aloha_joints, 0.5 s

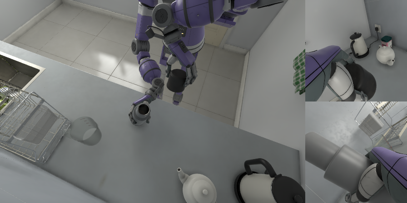R joints 32 7 -48 81 112 56 -14, 577 -15 142, 88 44 -16, 46 -87 15, 46, tips 15 12 125, 20 78 124, 4 70 125, -13 75 121. L joints 140 14 -118 110 94 -100 165, 440 88 359, 29 2 -96, -22 -97 -9, 65, tips 15 -8 124, 20 -87 125, 3 -88 125, -13 -82 122. Torso joints 522. Camera 814 129 835, -45 -16 -88, -38 92 2
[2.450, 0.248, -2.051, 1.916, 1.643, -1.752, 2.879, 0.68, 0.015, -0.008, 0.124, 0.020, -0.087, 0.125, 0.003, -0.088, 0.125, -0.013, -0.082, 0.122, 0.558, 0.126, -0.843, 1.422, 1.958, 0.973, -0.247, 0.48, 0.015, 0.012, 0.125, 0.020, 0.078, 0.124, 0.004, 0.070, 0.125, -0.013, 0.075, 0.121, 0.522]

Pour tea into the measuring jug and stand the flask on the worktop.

[2.447, 0.248, -2.052, 1.917, 1.642, -1.751, 2.880, 0.52, 0.020, -0.068, 0.102, 0.020, -0.047, 0.116, 0.004, -0.067, 0.121, -0.012, -0.073, 0.120, 0.602, 0.174, -0.689, 1.549, 2.360, 1.170, -0.774, 0.33, 0.019, 0.060, 0.115, 0.020, 0.048, 0.117, 0.005, 0.055, 0.120, -0.012, 0.066, 0.120, 0.522]
